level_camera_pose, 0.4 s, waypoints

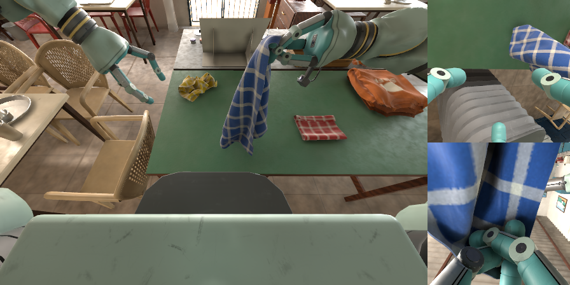R 107 139 320, -100 4 4, -5 -47 -88, 30, tips 0 19 134, -5 -22 135, 28 0 129. L -180 261 337, 50 87 -1, 62 -35 71, 80, tips 0 48 147, 41 -24 147, -42 -24 147. Base. Head 0 58. Camera 1389, 0 85 53, 100 0 0
R527535330400504504495453412030t500500500i500500500m500500500 L455565334550587499562465571080t500500500i500500500m500500500 B500500500 E500500

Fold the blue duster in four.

R527535330400504504495453412048t500505495i473503480m503482489 E499499
